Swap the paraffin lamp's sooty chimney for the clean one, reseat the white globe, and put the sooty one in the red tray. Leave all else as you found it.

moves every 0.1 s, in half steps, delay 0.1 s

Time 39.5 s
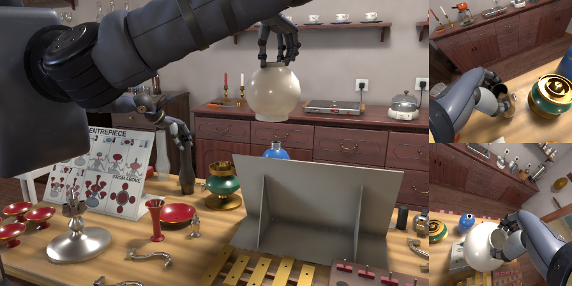C517 R539514479497600506577499563049t515512624i521576625m504577625r488569621l472573609e534478385 L471594554539590480454500411039t515480624i521426626m504424625r488431622l472429610e364545530

L502504504t500507500i500493500m500495500r500489500l501489500
Lm500497500r500489500
Ll500492499
Lr500497500
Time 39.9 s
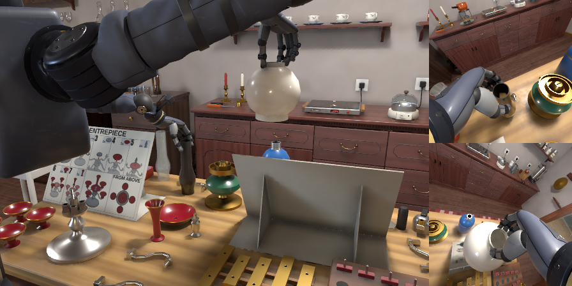C517 R539514479497600506577499563049t515512624i521576625m504577625r488569621l472573609e534478385 L471594554539590480454500411051t515486624i521420626m504420625r488420622l473418609e364545530

L502500504t500502500i500498500m500498500r500498500l500497500
L502484504
L501462506t500504500i500497500m500497500r500497500l500497500
L501436508t500505500i500496500m500496500r500496500l500496500
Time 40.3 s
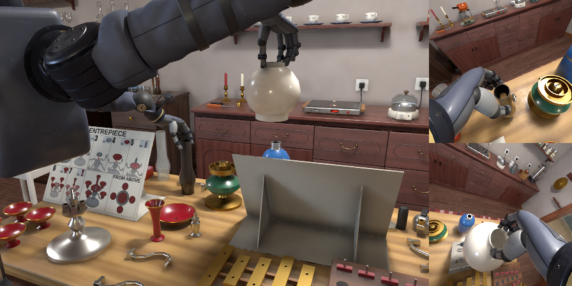C517 R539514479497600506577499563049t515512624i521576625m504577625r488569621l472573609e534478385 L470590554539590480454500411055t515488624i521418626m504418625r488418622l473415609e363543531

L496422512500496500500t500504500l500497500e467456515
L480442530499484502500t500503500i500497500m500497500r500497500
L465472551499472502500l500499500
L457494563499466502500
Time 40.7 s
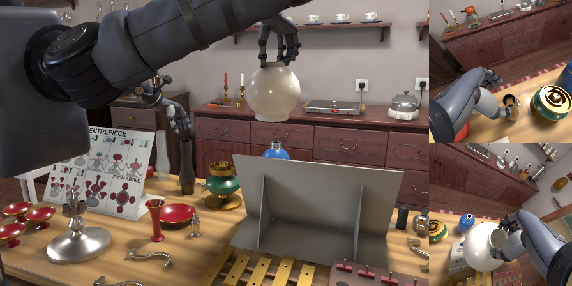C517 R539514479497600506577499563049t515512624i521576625m504577625r488569621l472573609e534478385 L466577560540590485464500407064t515492624i521414626m504414625r488414622l472411609e361538533

L454502566500464500500
L454506563500464500500
L456506564500464500500
L457506563500464500500e466486500
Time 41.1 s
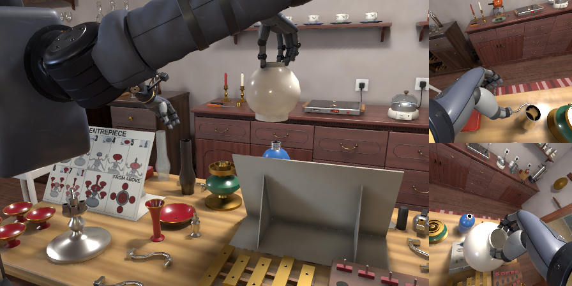C517 R538514479497600506577499563049t515512624i521576625m504577625r488569621l472573609e534478385 L456577573543590496490500400064t515493624i521414626m504414625r488413622l472411609e357538533

L457506563500464500500
L458506561500466500500
L462506556499470502500
L471504546499476502500
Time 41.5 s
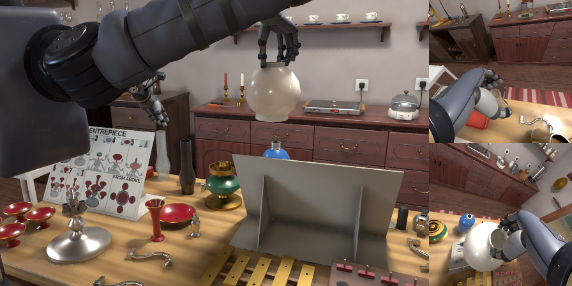C517 R539514479497600506577499563049t515512624i521576625m504577625r488569621l472573609e534478385 L446577586543590506515499401064t515493624i521414626m504414625r488413622l472411609e357537533

L482504531500484500500
L493504517500492500500
L499504509
hold
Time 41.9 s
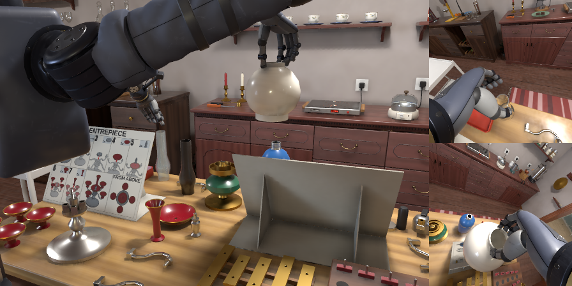C517 R539514479497600506577499563049t515512624i521576625m504577625r488569621l472573609e534478385 L444577590542590509523499403064t515493624i521414626m504414625r488413622l472411609e357537533

hold
hold
hold
L501506506
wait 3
L501518506t500497500i500501500m500501500r500501500l500502500
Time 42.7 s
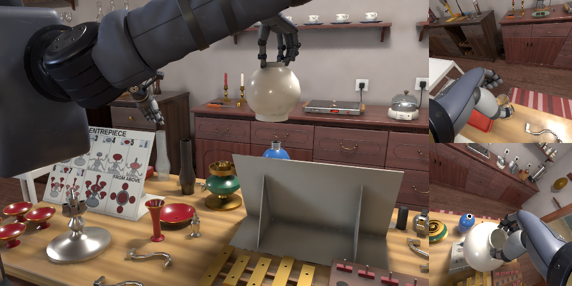C517 R539514479497600506577499563049t515512624i521576625m504577625r488569621l472573609e534478385 L443578590542590509523499403064t515493624i521414626m504414625r488413622l472411609e357537533

L501536506500498500500t500493500i499503500m500502500r500503500l500504500
L501548506t500499500i499500500m501500500
L501552506t500496500i500503500m500502500r500504500l500503500
L499550504t500499500i500503500m500503500e470504493
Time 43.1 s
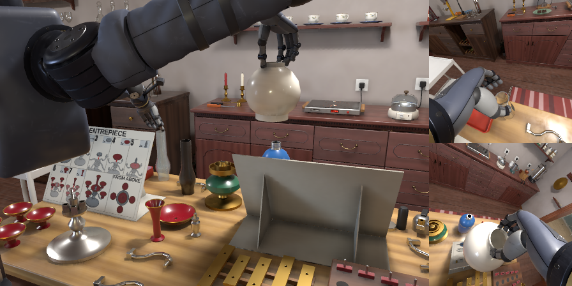C517 R539514479497600506577499563049t515512624i521576625m504577625r488569621l472573609e534478385 L443586590542590510524499403059t515489625i521415626m504415625r488416622l472415609e358541531

L499544504t500497500i500501500m500501500e471500496
L501534506t500492500i500503500m500502500
L502530504t500499500i500501500m500501500
Lt500502500m500502500
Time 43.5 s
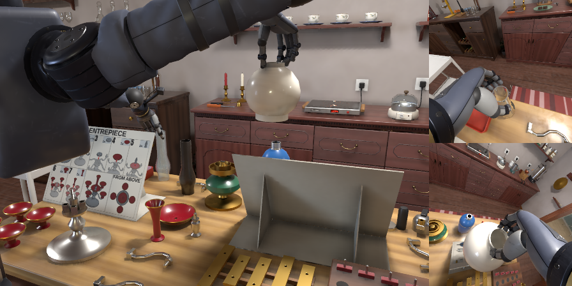C517 R539514479497600506577499563049t515512624i521576625m504577625r488569621l472573609e534478385 L443593590542590510524499403050t515483625i521419626m504417625r488418622l472416609e358543531

hold
hold
L502504504t500491500i500508500m500508500r500508500l500507500
Lt500488500i500512500m500512500r500512500l500511500
Lt500489500i500512500m500512500r500512500l500511500
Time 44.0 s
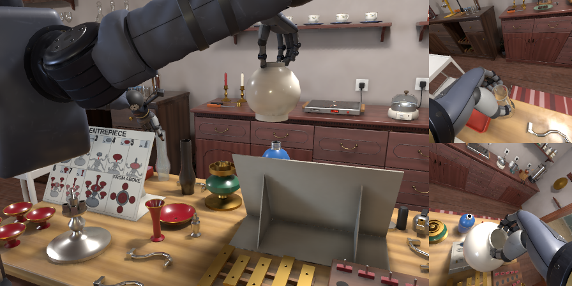C517 R539514479497600506577499563049t515512624i521576625m504577625r488569621l472573609e534478385 L443594590542590510524500403046t515483625i521422626m504423625r488422622l472420610e358543531

Lt500498499i500502499m500501499r500506500
Lt500494498i500501499m500500499r500503500l500503500
Lt500489498i500502499m500501499
Li500504499
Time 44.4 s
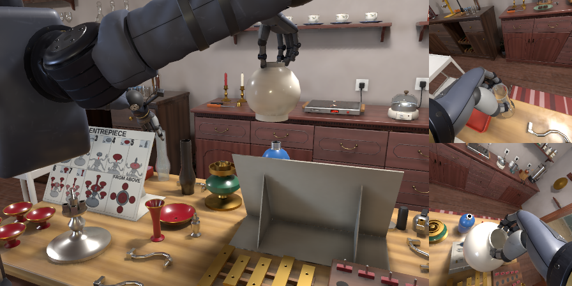C517 R539514479497600506577499563049t515512624i521576625m504577625r488569621l472573609e534478385 L443594590542590510524500403036t515478624i521428625m504426625r488431622l472429610e358543531

Lt501493499i500505499m500505499r500501500l500502500
Lt500495499r500501500
hold
Li500504500r500501500
L504492505i500503500m500503499
L504470505
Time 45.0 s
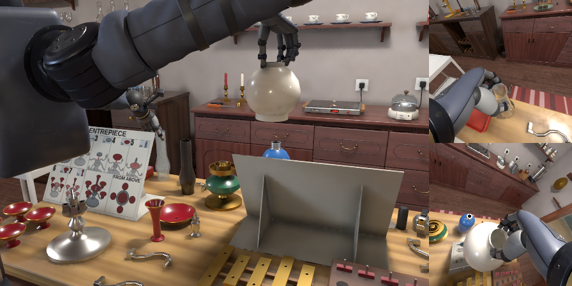C517 R539514479497600506577499563049t515512624i521576625m504577625r488569621l472573609e534478385 L443594590542590510524499403034t515477624i521429625m504427625r488433622l472431610e358543531

L501442506
L499418504t501493499i500504499m501504499r500501500l500501500
L502400504t501491498e462452512
L503394502t501490498i500505499m500505499e466448512
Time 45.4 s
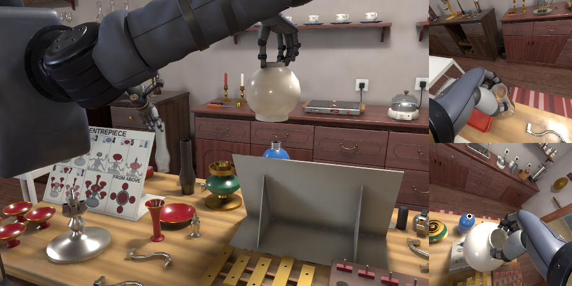C517 R539514479497600506577499563049t515512624i521576625m504577625r488569621l472573609e534478385 L443579590542590510524500403034t515477624i521429625m504427625r488434622l472431610e356537533

L502394504t501489498m500505499e470450510
L504394505i499506499e476450510
L504394505e479450509
L502392504500500500500e480452507
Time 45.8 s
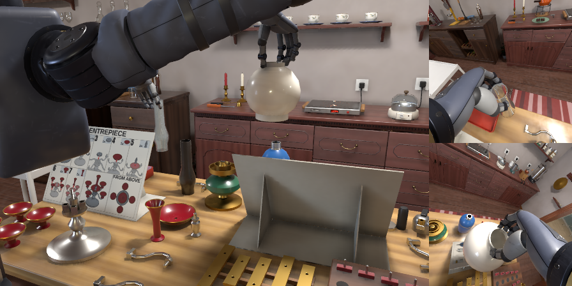C517 R539514479497600506577499563049t515512624i521576625m504577625r488569621l472573609e534478385 L443555590542590510524500403034t515477624i521429625m504427625r488434622l472432610e357527536

L512400494501504498500e485456507
L530412475501508496500
L550440455499514492500
L565472438498518489500
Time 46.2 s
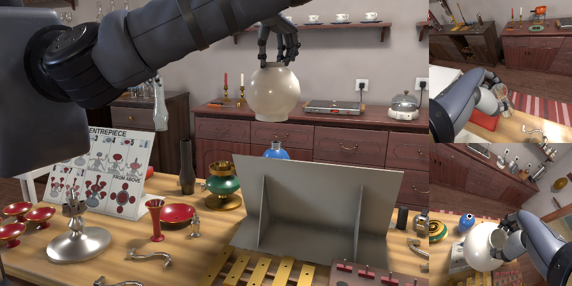C517 R538514479497600506577499563049t515512624i521576625m504577625r488569621l472573609e534478385 L447535586544589509520500402034t515477624i521429625m504427625r488434622l472432610e361521537

L572498429499522487500
L576506427499522484500e498506499
L576506427499524484500
L574504425499524484500
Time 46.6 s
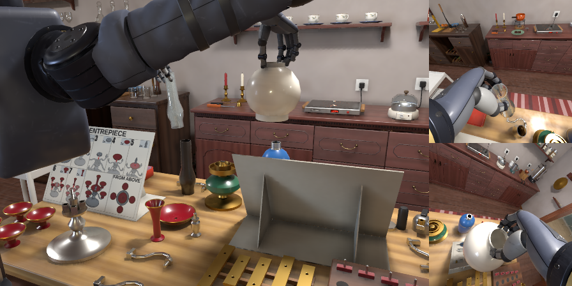C517 R539514479497600506577499563049t515512624i521576625m504577625r488569621l472573609e534478385 L462533569554584501504498400034t515477624i521429625m504427625r488434622l472432610e366524537

L574506425498522486500
L576504427498522486500
L577504425499524484500e522510496
L577506425499524484500e525508496
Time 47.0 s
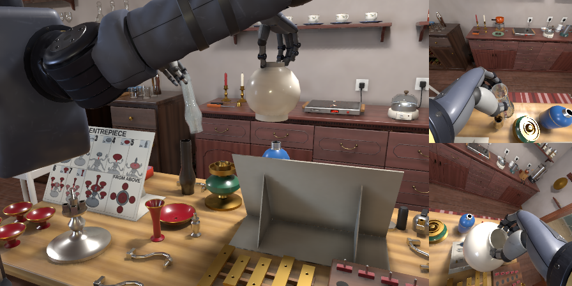C517 R539514479497600506577499563049t515512624i521576625m504577625r488569621l472573609e534478385 L478533552561578490487498401034t515477624i521429625m504427625r488434622l472432610e374528536

L569508432498520486500
L560512442498518489500
L544522460500512490500
L525534479499506494500
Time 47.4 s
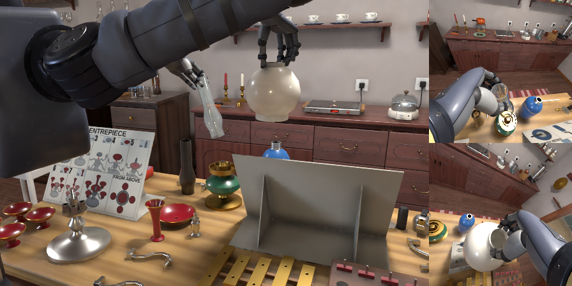C517 R539514479497600506577499563049t515512624i521576625m504577625r488569621l472573609e534478385 L492535538566572481472500404034t515477624i521429625m504427625r488434622l472432610e381533534

L512542494500504497500
L503546502
L502548504
L502548504e477514498
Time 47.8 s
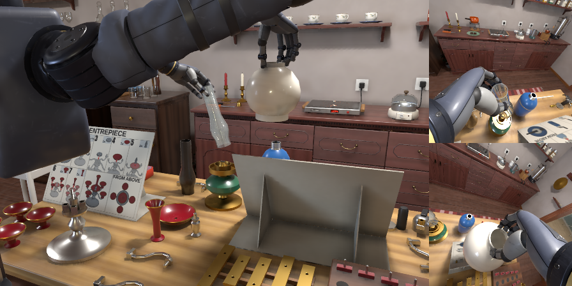C517 R539514479497600506577499563049t515512624i521576625m504577625r488569621l472573609e534478385 L494544536567571479470500404034t515477624i521429625m504427625r488434622l472432610e380538532

L503546502e478510499
L502542504
L500532503
L500516503
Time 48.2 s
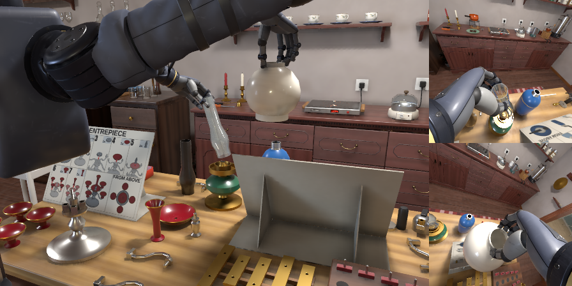C517 R539514479497600506577499563049t515512624i521576625m504577625r488569621l472573609e534478385 L494553536567571479470500404034t515477624i521429625m504427625r488434622l472432610e378541531

hold
L503504502
Lt502490498m500506499
L504506501500500503500
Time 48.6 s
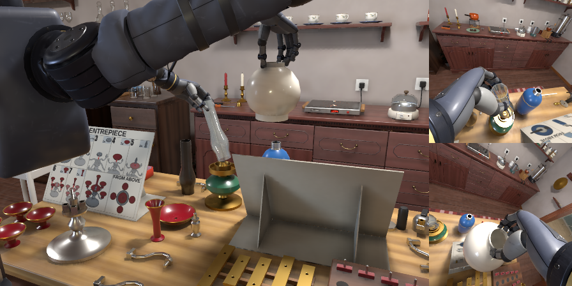C517 R539514479497600506577499563049t515512624i521576625m504577625r488569621l472573609e534478385 L494554536567571479470500404034t515477624i521429625m504427625r488434622l472432610e378541531

L507514498502500504500
L508518496503500502500
L506518499
L503512502
